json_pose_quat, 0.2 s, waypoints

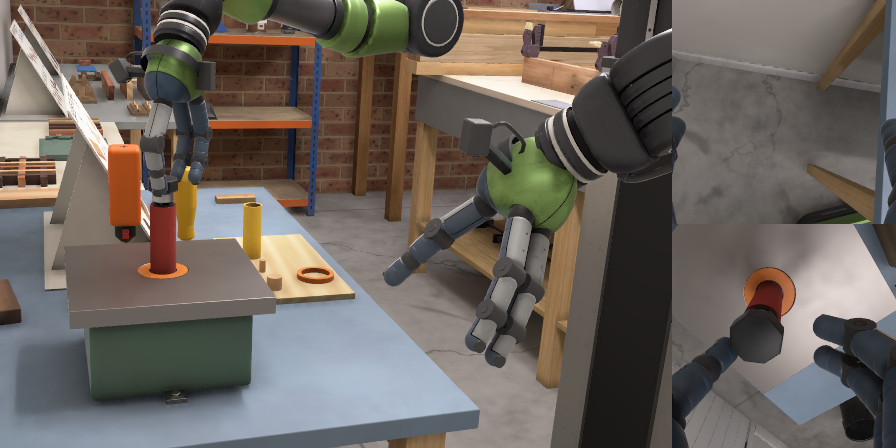R 648 -192 232, 1 1 -100, -81 -59 -1, 49, tips 0 -39 147, 12 27 146, -12 27 147. L 646 244 221, 59 -17 -79, -27 -96 1, 126, tips 0 75 145, 12 -74 147, -12 -74 147. Base. Camera 1113 680 466, -61 -74 -28, -78 62 5
{"right": {"position": [0.648, -0.192, 0.232], "rotation": [0.005, -0.890, 0.455, -0.002], "gripper": 0.049, "thumb": [0.000, -0.039, 0.147], "index": [0.012, 0.027, 0.146], "middle": [-0.012, 0.027, 0.147]}, "left": {"position": [0.646, 0.244, 0.221], "rotation": [0.047, 0.938, -0.128, 0.319], "gripper": 0.126, "thumb": [0.000, 0.075, 0.145], "index": [0.012, -0.074, 0.147], "middle": [-0.012, -0.074, 0.147]}, "base": [0.000, 0.000, 0.000]}

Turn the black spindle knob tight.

{"right": {"position": [0.678, -0.214, 0.230], "rotation": [0.001, -0.888, 0.460, -0.002], "gripper": 0.039, "thumb": [0.000, -0.027, 0.145], "index": [0.012, 0.028, 0.146], "middle": [-0.012, 0.028, 0.147]}, "left": {"position": [0.648, 0.244, 0.220], "rotation": [0.046, 0.938, -0.128, 0.319]}, "base": [0.000, 0.000, -0.002]}
